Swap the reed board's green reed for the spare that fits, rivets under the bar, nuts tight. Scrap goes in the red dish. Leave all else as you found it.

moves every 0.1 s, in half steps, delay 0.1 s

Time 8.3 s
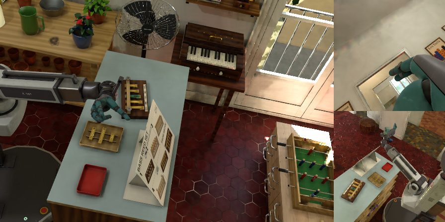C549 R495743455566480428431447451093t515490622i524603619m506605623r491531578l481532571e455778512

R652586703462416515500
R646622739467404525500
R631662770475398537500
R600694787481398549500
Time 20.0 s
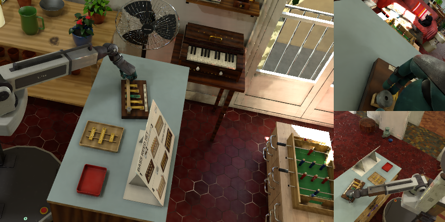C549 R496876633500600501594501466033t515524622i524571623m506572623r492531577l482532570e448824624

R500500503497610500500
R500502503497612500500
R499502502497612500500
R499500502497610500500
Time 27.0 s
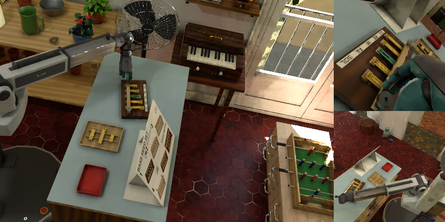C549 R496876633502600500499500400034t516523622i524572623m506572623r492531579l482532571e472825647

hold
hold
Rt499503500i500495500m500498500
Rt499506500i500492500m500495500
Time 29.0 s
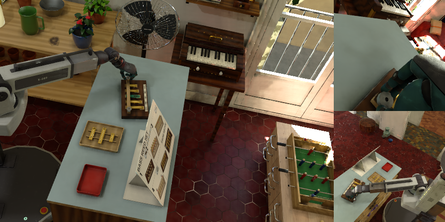C549 R496876633500600499587501550019t515529622i524563623m506564622r492528567l484530558e452824605

R498500499502392501500
R500502500502390501500
R500502500503390503500t500518494r500501498
R500500500503390503500
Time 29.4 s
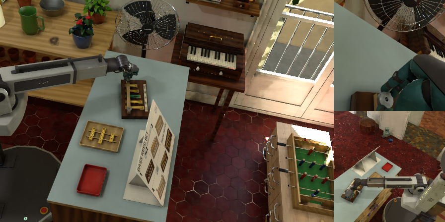C549 R496876633501600499526501596019t515529622i524563623m506564622r492528565l483531557e468824597

R500502500502390501500
R500502503502390501500
R500502503500390503500
R500502503500390503500
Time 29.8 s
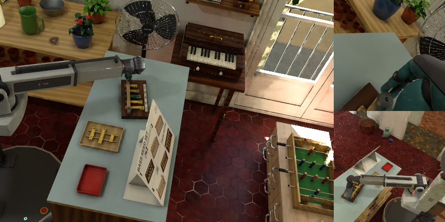C549 R496876633501600500450501587019t515529622i524563623m506564622r492528565l483531557e488824603

R500502503499390502500
R500500503497396503500
R500500503497434503500
R500502503499474502500
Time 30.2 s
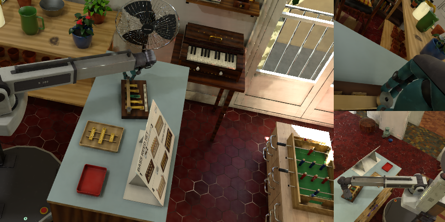C549 R497876633500600500407500537019t515530622i524564623m506564622r492528565l483531557e499824617

hold
hold
Rt500513496i499492499m500494498
R500502503499504502500t500504499i500497500m500498500
R500502503499508502500t500499500i500501500m500501500r500500501
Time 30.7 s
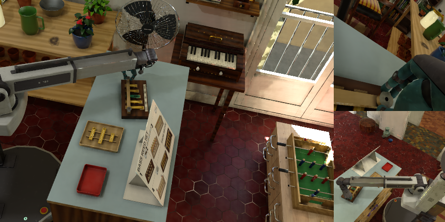C549 R497876633500600500407500536020t515529622i525564623m506565623r492528565l483531557e500824617

R499502502500520500500r500500501
R497502503500554500500t500499500i499501500m500501499r500500499
R497502503500588500500t500499500r500500499
R497502500501606498500t500497500i499502500m500503500
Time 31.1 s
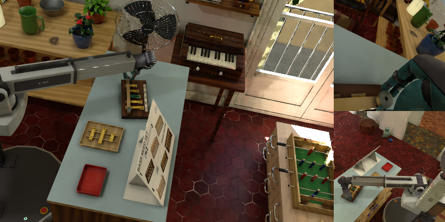C549 R497876633500600499425500566024t515527622i524566623m506566622r492528566l483531557e495824609

R497500500501610498500t500494499i500508499m500506500r500500503l500500503
R497500500501610498500t500496500i500509499m500504501r499501505l500499506
R497500500501610498500i500504499r499501505l499500508
R497500500500610497500t500501500i500499500l499500505
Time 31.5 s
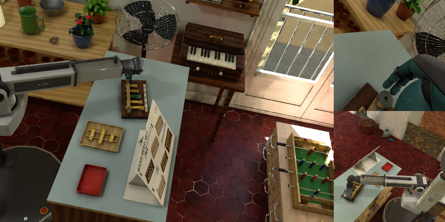C549 R497876633499600500494500600035t515523622i524574623m506571623r492529571l483530562e478824598

R497500500500610497500r500501503
R496500502500610497500m501500500r500501503l500501502
R496500502500610497500r500501503l500501502
R496500505500610497500r499501504l500502506
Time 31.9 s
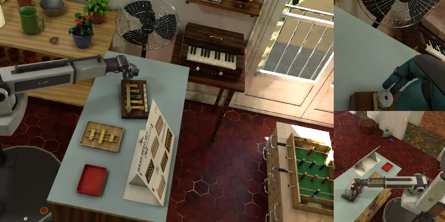C549 R497876632499600499567501574033t515524622i524572623m506571623r492530575l482531565e458824600

R496500505500608497500l500501505
R496500505498610496500r500501502
R497500503498610496500
R499500504497610497500
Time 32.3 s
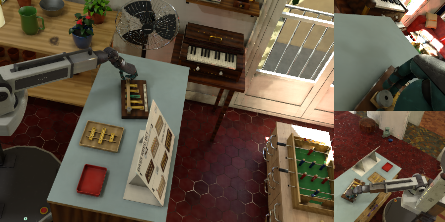C549 R496876633499600501600501505033t515524622i524572623m507571623r491531578l482532570e447824614

R500502503497610497500
R500502503497612497500
R499500504498612499500
R499500504497610500500
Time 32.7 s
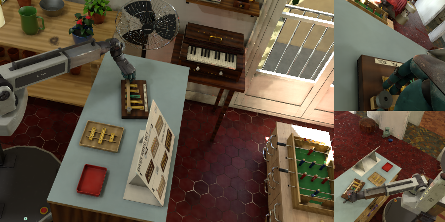C549 R496876633500600502573501432033t515524622i524572623m507571623r491531578l482532570e453824634

R499500504496610502500
R500500503496612502500
R499500502497604500500
R499500502499566502500
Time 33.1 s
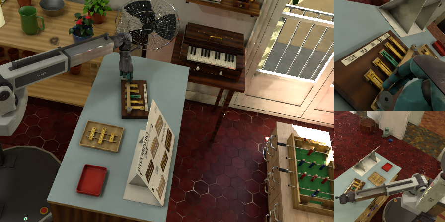C549 R497876633501600500505500400033t515524622i524572623m507571623r491531578l482532570e470825646

R497500503499526502500
hold
hold
Rt500501500i500498500m500497500
